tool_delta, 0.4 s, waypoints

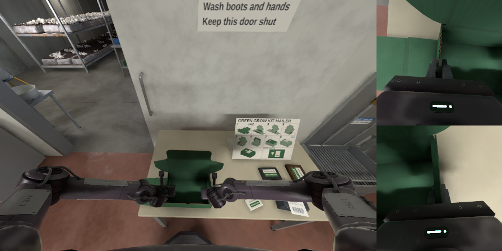R 121 791 242, 0 93 38, 100 1 -3, 9. L -118 778 263, 5 88 47, 100 -5 -3, 14. Base. Head 0 45. Camera 818, 0 71 71, 100 0 0

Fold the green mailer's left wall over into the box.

R498499497501501500491 L520461448477488490500 B500500500 E500500
